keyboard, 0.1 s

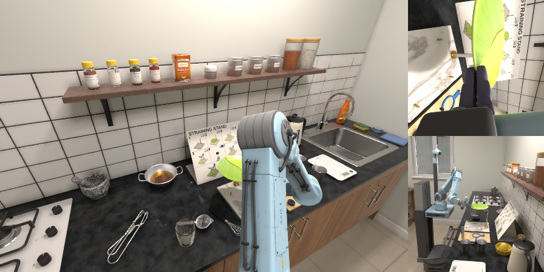R 218 517 584, -59 40 70, -25 -92 31, 2. Base. Camera 731, 0 48 88, 100 0 0

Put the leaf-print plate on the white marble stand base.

> d16 f12 s5 e3 x2
